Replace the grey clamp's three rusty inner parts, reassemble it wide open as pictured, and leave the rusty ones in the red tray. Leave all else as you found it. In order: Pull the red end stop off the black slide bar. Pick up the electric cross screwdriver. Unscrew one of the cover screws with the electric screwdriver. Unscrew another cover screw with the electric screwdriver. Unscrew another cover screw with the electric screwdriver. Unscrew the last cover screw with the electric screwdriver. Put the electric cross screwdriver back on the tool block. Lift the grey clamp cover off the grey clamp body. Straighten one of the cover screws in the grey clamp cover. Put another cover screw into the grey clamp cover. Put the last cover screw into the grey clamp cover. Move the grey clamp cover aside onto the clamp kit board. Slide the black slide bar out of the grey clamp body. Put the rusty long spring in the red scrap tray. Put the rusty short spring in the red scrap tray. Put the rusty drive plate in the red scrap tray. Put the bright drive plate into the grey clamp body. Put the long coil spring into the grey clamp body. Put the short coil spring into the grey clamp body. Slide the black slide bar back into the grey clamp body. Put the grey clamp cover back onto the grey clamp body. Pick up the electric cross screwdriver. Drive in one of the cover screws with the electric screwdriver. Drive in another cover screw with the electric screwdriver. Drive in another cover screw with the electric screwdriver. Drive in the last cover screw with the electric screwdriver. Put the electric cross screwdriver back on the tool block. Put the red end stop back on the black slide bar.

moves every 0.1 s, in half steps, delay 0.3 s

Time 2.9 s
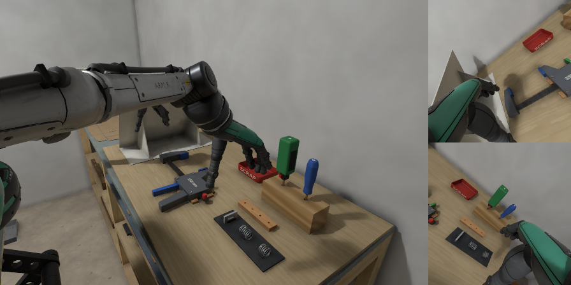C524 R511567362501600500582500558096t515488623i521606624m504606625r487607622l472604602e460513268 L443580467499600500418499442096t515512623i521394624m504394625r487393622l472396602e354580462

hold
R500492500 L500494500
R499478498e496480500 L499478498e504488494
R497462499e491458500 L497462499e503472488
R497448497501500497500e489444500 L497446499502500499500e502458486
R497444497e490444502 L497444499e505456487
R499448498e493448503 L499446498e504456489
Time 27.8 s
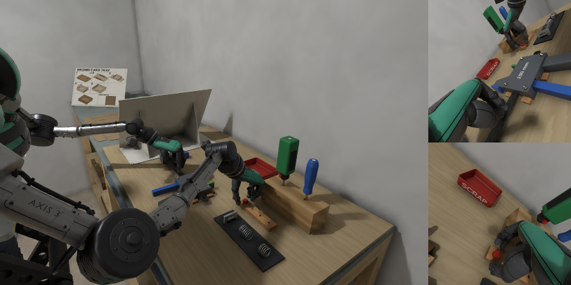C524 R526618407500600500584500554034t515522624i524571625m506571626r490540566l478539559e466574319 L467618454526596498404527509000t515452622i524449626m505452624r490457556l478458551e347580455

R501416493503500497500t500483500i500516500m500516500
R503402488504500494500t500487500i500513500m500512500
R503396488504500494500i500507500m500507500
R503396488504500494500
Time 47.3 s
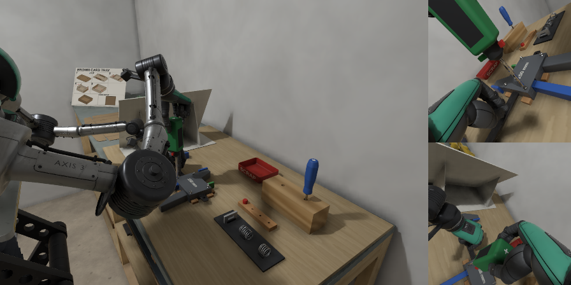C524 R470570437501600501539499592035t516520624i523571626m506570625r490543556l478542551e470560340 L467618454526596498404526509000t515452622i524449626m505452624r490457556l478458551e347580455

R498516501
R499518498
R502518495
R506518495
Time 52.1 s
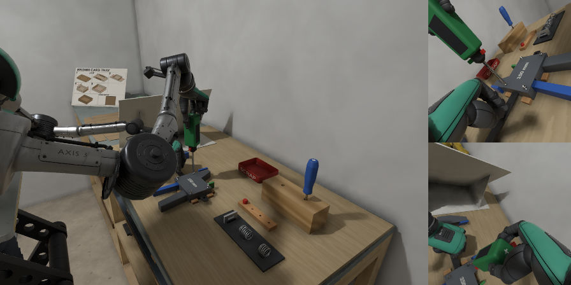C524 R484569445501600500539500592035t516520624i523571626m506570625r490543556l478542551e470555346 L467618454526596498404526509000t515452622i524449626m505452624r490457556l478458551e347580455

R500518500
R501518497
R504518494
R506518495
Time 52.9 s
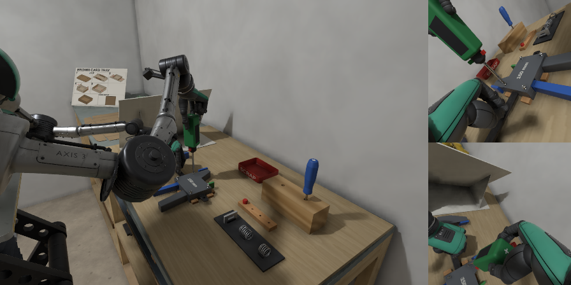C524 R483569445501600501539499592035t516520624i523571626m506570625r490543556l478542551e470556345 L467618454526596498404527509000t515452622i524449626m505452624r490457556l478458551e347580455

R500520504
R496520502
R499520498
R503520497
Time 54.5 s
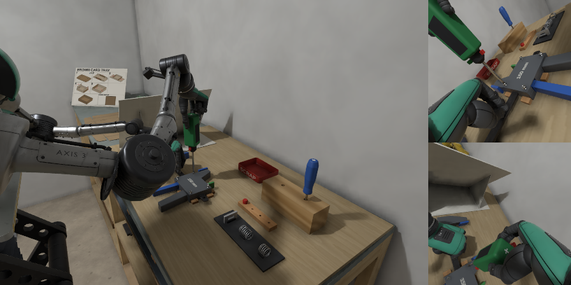C524 R483569445501600501539499592035t516520624i523571626m506570625r490543556l478542551e470556346 L467618454526596498404527509000t515452622i524449626m505452624r490457556l478458551e347580455

hold
hold
hold
hold
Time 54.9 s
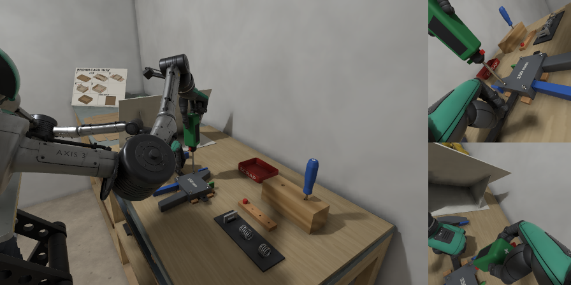C524 R483569445501600501539499592035t516520624i523571626m506570625r490543556l478542551e470556346 L467618454526596498404527509000t515452622i524449626m505452624r490457556l478458551e347580455

R502518499
R502504499
R505486498
R521474493500504500500
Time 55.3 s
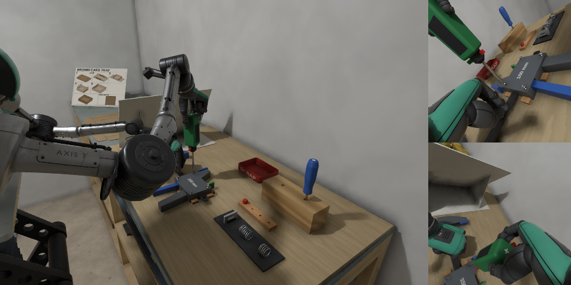C524 R483569445501600501539499592035t516520624i523571626m506570625r490543556l478542551e470556346 L467618454526596498404527509000t515452622i524449626m505452624r490457556l478458551e347580455

R538466483500510500500
R565468469500520500500
R579470465500524500500
R557482475500516500500 Le500484515
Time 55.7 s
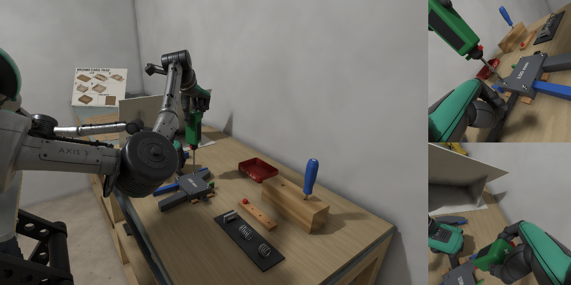C524 R486566444501600500541499591035t516520624i523571626m506570625r490543556l478542551e470554346 L467618454526596498404526509000t515452622i524449626m505453624r490457556l478458551e347580455

R520492491 Le499470531
L498504501e501464537
Rt503539486 Le502464534
R526490489499508498500 L496490502t501492497i498506497m500502498r500500501l501501500
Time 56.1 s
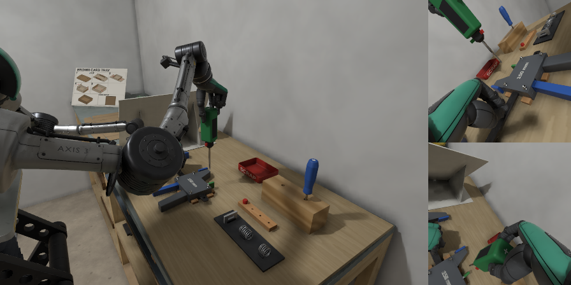C524 R498561438501600500552500586035t516520624i523571626m506570625r490543556l478542551e473551343 L467618454526596498404526509000t515452622i524449626m505453624r490457556l478458551e347579457

R566480471500520500500e515478485 L494468501t500509501i501492500m501489501r500501502l500500502e496474521
R594472456500528500500 L488458503499494498500t500526503i502479501m501475503r500502505l501503505e484482514
R600468453500528500500 L478464505499484494500t500529503i501480501m501473502r500502508l501502504
R600468453500528500500 L466480507497474488500t499523501i499482499l500501503
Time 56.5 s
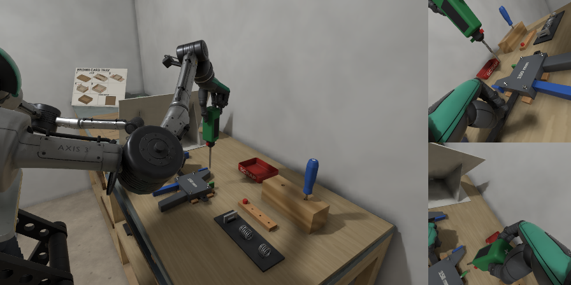C524 R502560437501600500555500584035t516520624i523571626m506570625r490543556l478542551e473551343 L466617454526597498404526509000t516452622i524448626m505452624r490457557l478458551e347572463

R598468454499530498500 L457488511496468486500r500500504l500500502
R598474454499528498500 L453492512498466486500t500504500r500500502
R598482454499524498500 L453492512498466486500l500500502
R600496453499516498500 L453494512498466486500
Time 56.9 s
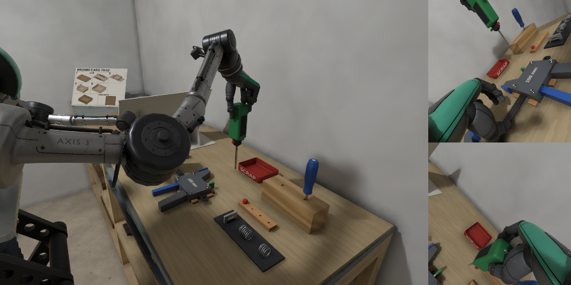C524 R523554427500600500571500570035t516520624i523571626m506570625r490543556l478542551e477544340 L461611456531595500405531495041t515481624i525426626m506424626r490460564l478460556e340571464

R598510454 L455494511499466487500l501500502
R581518462 L455494511499464487500
R559516471 L453494512501464487500
R535508485 L451496513500464485500e460532415
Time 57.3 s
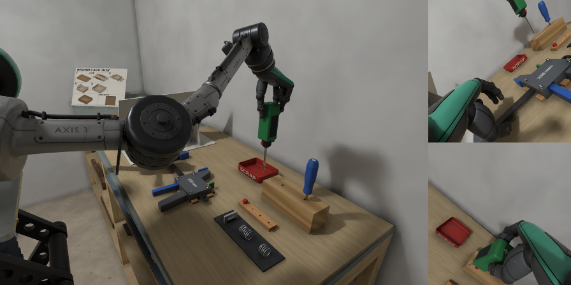C524 R544552417500600499581500559035t516520624i523571626m506570625r490543556l478542551e479537339 L452609459540591507413541472045t515483624i524423625m506423626r490460566l478460558e328575455

R515502493 L451496513498464486500e467530412
L453494512499464487500e477530403
L453496512499464487500
L455496511499464487500
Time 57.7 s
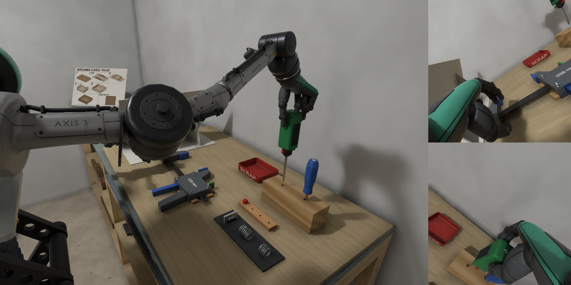C524 R555556411500600499581500559035t516520624i523571626m506570625r490543556l478542551e479533340 L443607462547587517428549451045t515483624i524423625m506423626r490460566l479460559e318582440

L455496511498464486500
L456494513498464486500e500510406
L456494513499466487500e502504416
L455494511499466487500e505500423
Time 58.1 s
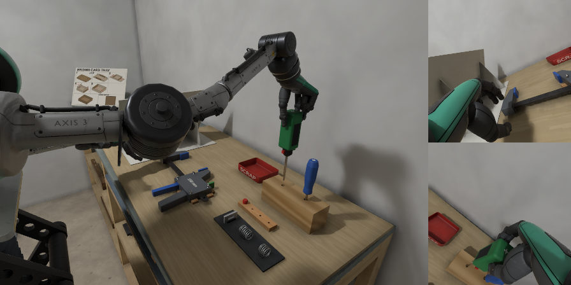C524 R555556411501600499581500559035t516520624i523571626m506570625r490543556l478542551e479533340 L433606465549583528448554434045t515483624i524423625m506423626r490460566l479460559e313587419

L455496511499464487500e504496435
L455494511500464485500e503494453
L457494511500466485500e502494464
L457494512498466486500e502496475
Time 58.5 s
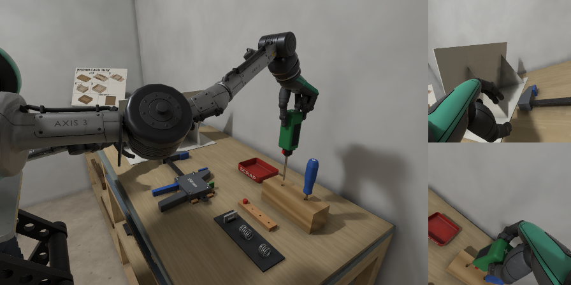C524 R555556411501600499581500559035t516520624i523571626m506570625r490543556l478542551e479533340 L423604468548578539471557423045t515483624i524423625m506423626r490460566l479460559e313588401

L457494512498464486500e502498486
L457494512499464487500e501500493
L457494512499466487500e502502499
L457492512498466486500e502502504
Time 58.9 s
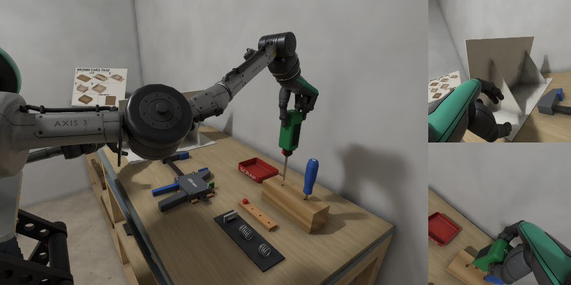C524 R555556411501600499581500559035t516520624i523571626m506570625r490543556l478542551e479533340 L414603471545573551498557418045t515483624i524423625m506423626r490460566l479460559e313587393

L457494512498464486500e506504508
L458494514498464486500e509508511
L460494518496466486500e511510515
L460492524497470488500e506508524
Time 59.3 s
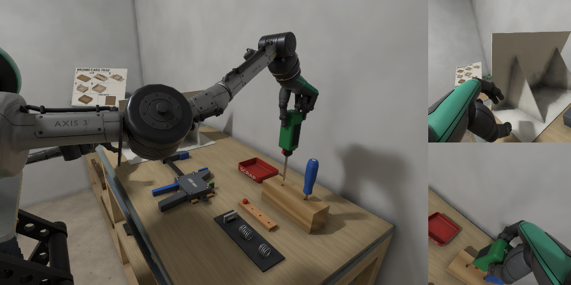C524 R555556411501600499581500559035t516520624i523571626m506570625r490543556l478542551e479533340 L405601474539570560524555420045t515483624i524423625m506423626r490460566l479460559e313587393

L461490530499476492500e497502532
L457490541500484496500e486496533
L454488553e477490528
L463488560e483494525
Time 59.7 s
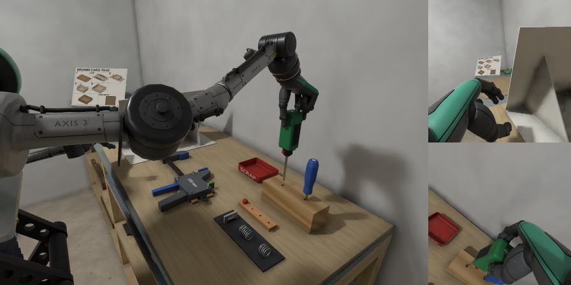C524 R555556411501600499581500559035t516520624i523571626m506570625r490543556l478542551e479533340 L396600479530568567547550428045t515483624i524423625m506423626r490460566l479460559e314588396

L480490559e504504518
L504494549e526516515
L524498533
L525498517
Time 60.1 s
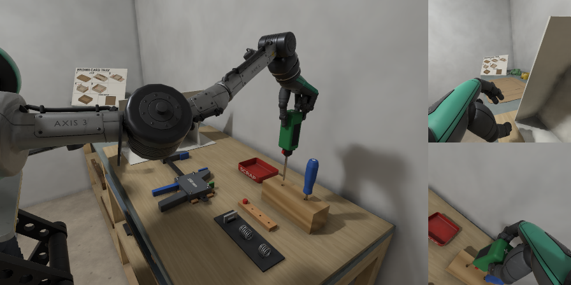C524 R555556411501600499581500559035t516520624i523571626m506570625r490543556l478542551e479533340 L388598490528567569551550430045t515483624i524423625m506423626r490460566l479460559e311587402

L511498506
hold
hold
hold
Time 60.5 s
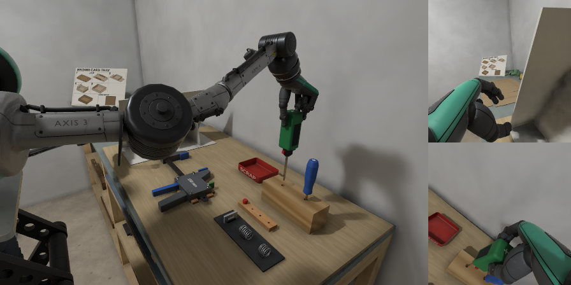C524 R555556411501600499581500559035t516520624i523571626m506570625r490543556l478542551e479533340 L392597497528567569551550430045t515483624i524423625m506423626r490460566l479460559e316590405

R498498501 L503500501
R499506498502500499500 L512500508
R499514498503500497500 L524500514
R499520498 L530500519499500498500
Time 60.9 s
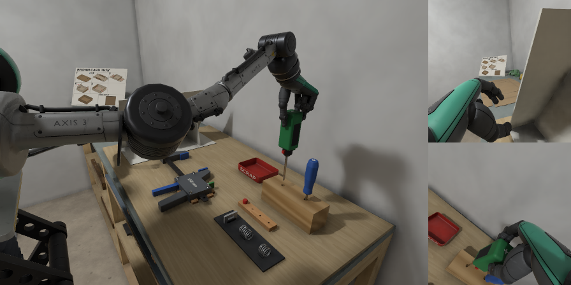C524 R555556411501600499581500559035t516520624i523571626m506570625r490543556l478542551e479533340 L392597497528567569551550430045t515483624i524423625m506423626r490460566l479460559e317590406

R497520499 L533500520
R497520499 L530500519
R500518500 L524500515
R500510500 L513498510
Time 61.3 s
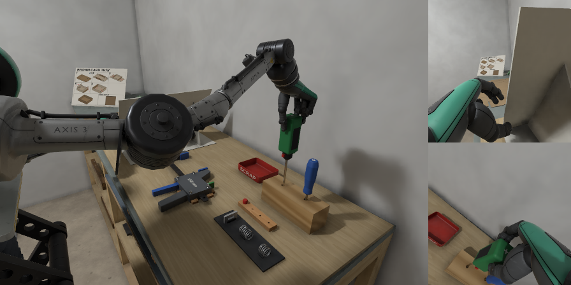C524 R555559411503600500581498559035t516520624i523571626m506570625r490543556l478542551e479536338 L397597500528567568552549430045t515483624i524423625m506423626r490460566l479460559e321593408

hold
R497496499
L499500498t500497500i500502501m500503500
L499500498500498500500t500495500i500504501m500505500
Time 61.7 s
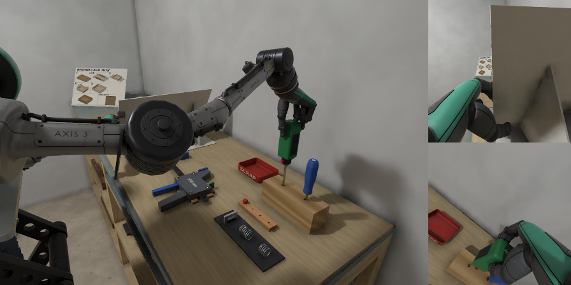C524 R555563411503600500581498559035t516520624i523571626m506570625r490543556l478542551e479539338 L402597503528567568552549430045t515483624i524423625m506423626r490460566l479460559e327595411

Lt500495500i500505500m500505500
Lt500496500i500507500m500506500
Lt500496500i500507500m500506500
Lt500496500i500506500m500506500
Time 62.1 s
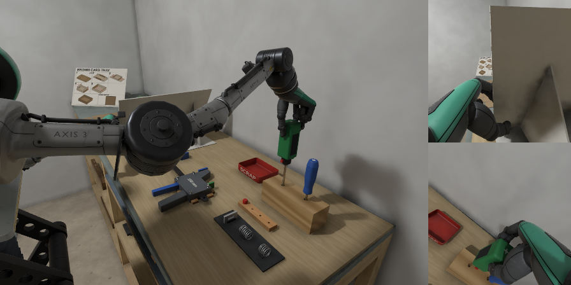C524 R555563411503600500581498559035t516520624i523571626m506570625r490543556l478542551e479539337 L402597503528567569552549430038t515480624i524426626m506427626r490460566l479460559e327595411

Lt500496500i500507500m500506500
Lt500496500i500506500m500506500
Lt499495500i500506500m500506500
Lt499495500i500507500m500506500
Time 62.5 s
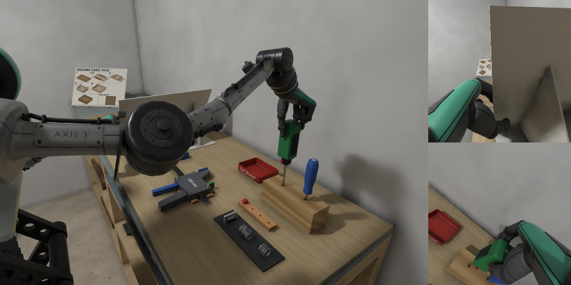C524 R555563411503600500581498559035t516520624i523571626m506570625r490543556l478542551e479539337 L402597503528567569552549430026t516475625i524434626m506434626r490460566l479460559e328595411

Lt500495500i500507500m500506500
Lt500495500i500507500m500506500
Lt500495500i500507500m500506500
Lt500495500m500501499
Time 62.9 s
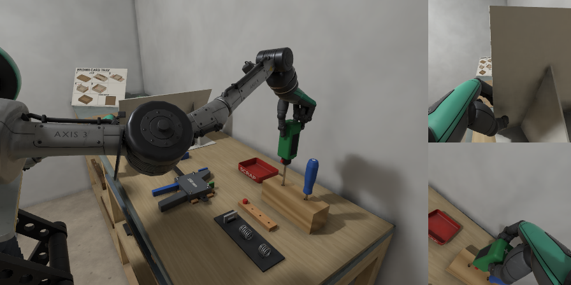C524 R555563411503600500581498559035t516520624i523571626m506570625r490543556l478542551e479539337 L402597503528567569552549430013t515470625i524442626m506442626r490460566l479460559e328595411

Lt500494500i499502499
Lt500494500
Lt500498499i499503499m500501500
Lt501493497i498508498m499504499r500500499l500500499
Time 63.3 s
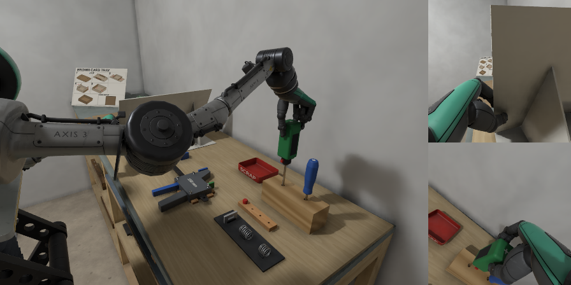C524 R555563411503600500581498559035t516520624i523571626m506570625r490543556l478542551e479539337 L401597503528567569552549431002t515464625i525448626m507446626r490460566l479460559e328595411

Lt502486494i497512496m499508496r500500497l500500497
Lt502480492i496513495m499510495
Lm500508496r500500497l501500497
Lr500500497
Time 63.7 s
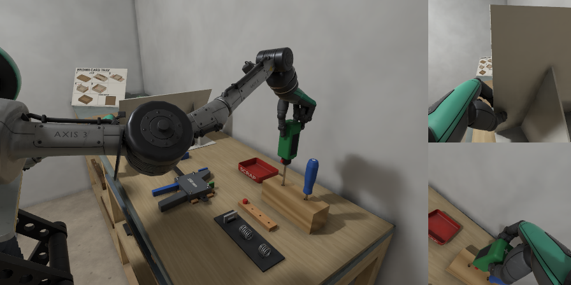C524 R555563411503600500581498559035t516520624i523571626m506570625r490543556l478542551e479539337 L402597503528567569552549431000t515461624i524448626m506446625r490460566l479460559e328595411

Ll501499498
Li498513495m499508496r500500497l500500498
hold
Lr500499497l500500498
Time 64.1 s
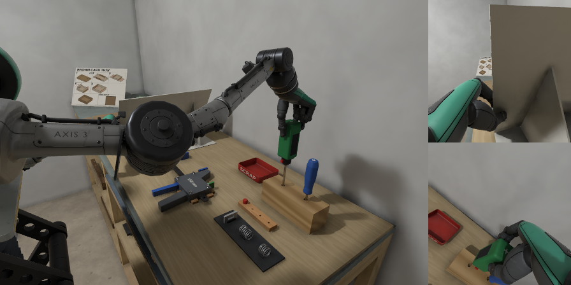C524 R555563411503600500581498559035t516520624i523571626m506570625r490543556l478542551e479539337 L402597503528567569552549431000t515461624i523448626m507447625r490460561l479460555e328595411

hold
R500506500 L498498510500504500500e490496511
R500520500 L496498526500508500500i496511495r500499498l500499499e481492522
R500532500 L492500541500512500500
R498538501 L490500546500514500500
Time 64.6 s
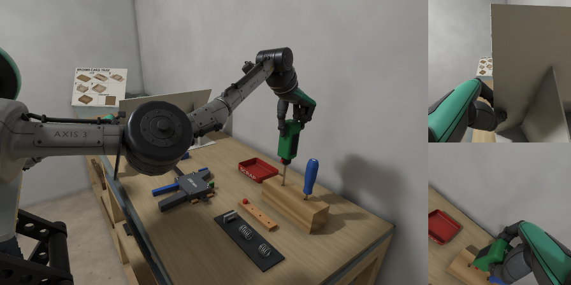C524 R555563411503600500581498559035t516520624i523571626m506570625r490543556l478542551e479539337 L401597503528567569552549430000t515461624i525449626m507448625r490459558l479460553e328595411

R498540501 L490500546500514500500i496509496m499506497r500499499l500499499
R500534500 L490500546500514500500
R501524502t502521495i500489497m500489496 L491500548500514500500
R498510501t501500500i500499500m500499500 L491502548500514500500e477484532
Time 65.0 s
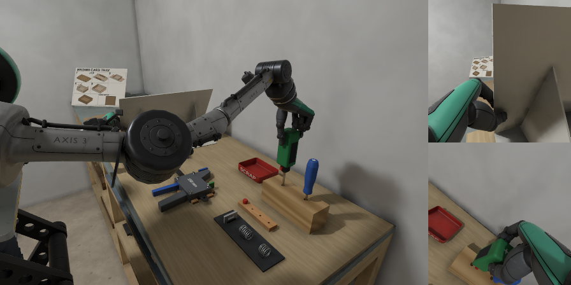C524 R555570411503600500581498559035t516520624i523571626m506570625r490543556l478542551e478542337 L400597511534567566546549426000t515462624i524450625m507449624r490458556l478459552e324593416

Rt500499500i500501500m500501500 L490502546500512500500e480482533
Rt500499500i499502500m500502500 L492502545500512500500e482482532
Rt499500500i499502500m500502500 L493502547500514500500
Rt500499500i500503500m500503500 L495502548500514500500
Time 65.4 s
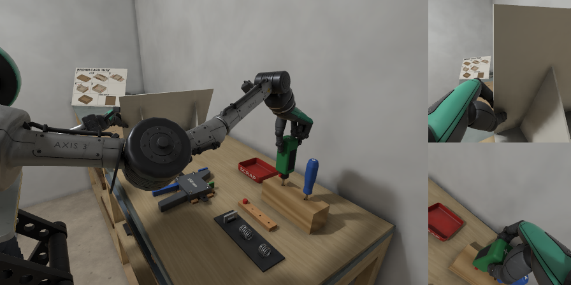C524 R555575411503600500581498559038t517518625i523572626m506571626r490543556l478542551e478545336 L399597520540567562539549422000t514462624i522450626m506448624r490458556l478458551e320590422

Rt499494500i500507500m500507500r500498503l500499502 L498502549500514500500
R501502502t499490500i501512500m500512500r500499503l501497503 L500502548500514500500
Rt499488500i501513500m500514500r500498506l501498505 L502502549500512500500
Rt500492500l500499503 L504502549501512502500
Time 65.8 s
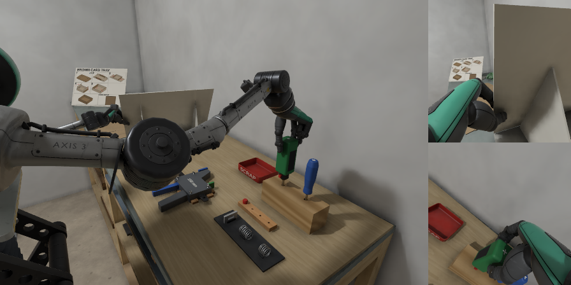C524 R555574411503600500581497559043t516516625i523575626m506574626r490543556l478542551e478545336 L398597530546567558531549418000t514462624i522450625m506449624r490458556l478458551e316586429

Rm500505499l500500502 L504502549501514502500e495474542
Rt500499500r500500502l500500502 L504502549500514500500e495472542
Rr500500502 L506504548500512500500e501474541
Rr500500502l501500502 L506504548500512500500
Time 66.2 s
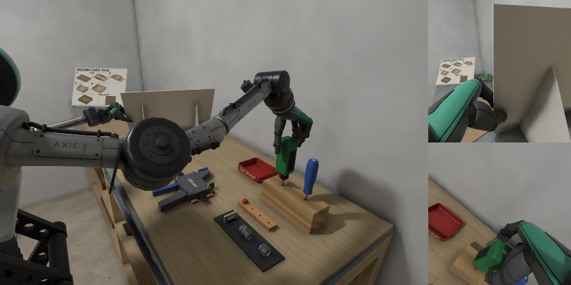C524 R555575411503600500581498559069t515504625i524589626m506589626r490541562l478539556e478545336 L399597540551567553523549416000t514462624i522450625m506449624r490458556l478458551e315582437

Rr500500502 L506504548500514500500
Rl500500502 L508504547500514500500
Rl500500501 L507504545500512500500
Rr500499501 L506502543500512500500
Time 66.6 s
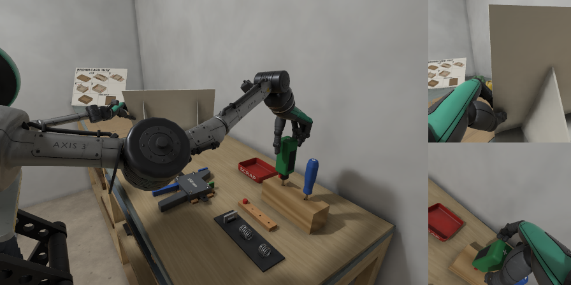C524 R555575411503600500581498559071t515504625i524589626m506590625r490541564l479539558e478545336 L400598549557567548515549414000t514462624i522450625m506448624r490458556l478458551e315576445

L504502533500508500500t501490496i500505498m500503498
L503502516501504502500t501500500i500499500m500501500
L502502504t500501500m500499500
Lt500501500i500497501m500498500
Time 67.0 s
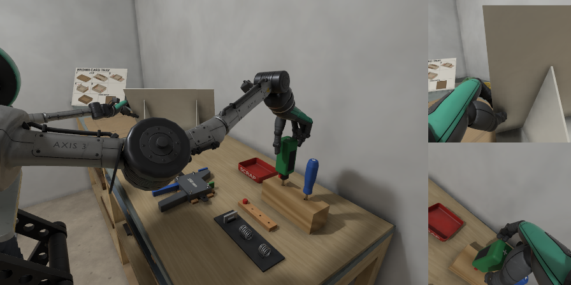C524 R555575411503600500581498559071t515504625i524589626m506590625r490540566l479539560e478545336 L401598558561567542507549413000t514462624i522450625m506448625r490458556l478458551e316570454

Lt500501500i500496501m500497500
Lt500501500i500495501m500497500
Lt500508499i500486500m500492500r500500503l500501503
Lt501512499i501477498m500487500r500501504
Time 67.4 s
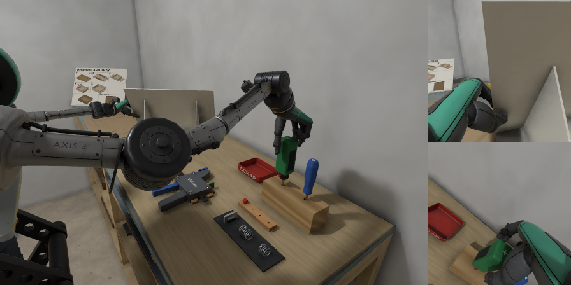C524 R555575411503600500581498559071t515504625i524589626m506590625r490540566l479539560e478545336 L401598559561567542506549413002t514465625i522450626m506447625r490458556l478458551e317569456

Lt501513500i501480499m500485501r500502507l501502506
Lt500507500i501489499l500501503
Lt500502500i501498500r500500504l500500503
Lr500500502l500500502
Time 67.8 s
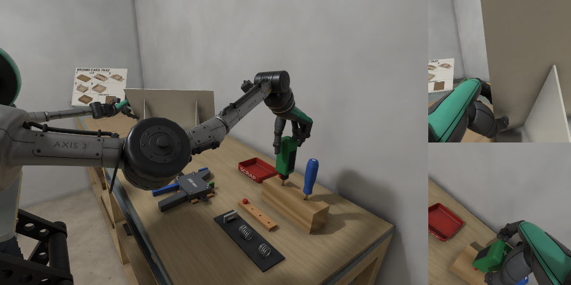C524 R555575411503600500581498559071t515504625i524589626m506590625r490540566l479539560e478545336 L401598560561567542506549413024t515474624i523433625m506436625r490459559l478459554e317569455

Lr500500502
Lr500500502l501501502
hold
hold
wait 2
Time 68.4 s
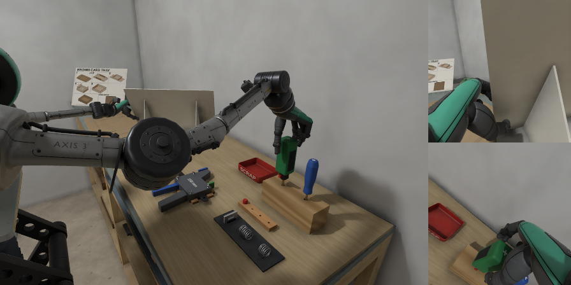C524 R555575411503600500581498559071t515504625i524589626m506590625r490540566l479539560e478545336 L401598560561567542506549413035t515478624i524428625m506428625r490460566l479461559e317569455

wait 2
R499476498 L476498500
R499450498 L452498500
R497430497 L436498500
R486428493e509472491 L431498498
R461444476e512502458 L437500482
R432470456t500502500i500499500m500497501 L450500461
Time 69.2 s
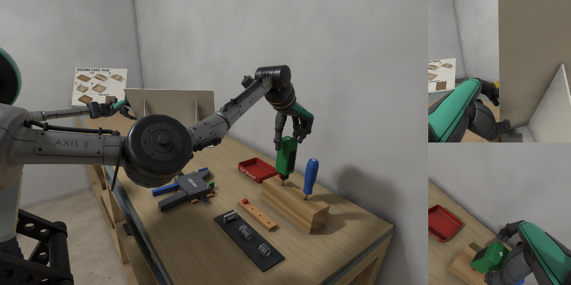C524 R555570411503600500581498559071t515504625i524589626m506590625r490540566l479539560e478543336 L397598560561567542506549413035t515478624i524428625m506428625r490459566l479461559e314568454

R415494446501500502500t500504500i500497500m500495501 L472500427
R410508446504502505500m500495500 L492498403t500504501i500497501m500496500
R419524455514506511500t500504500i500497500m500495500 L508498391t500509501i500492501m500491500e466518423
R430536466524508515500t500504500i500497500m500495500 L523500394499504503500t500514500i500487500m500486500e473512433
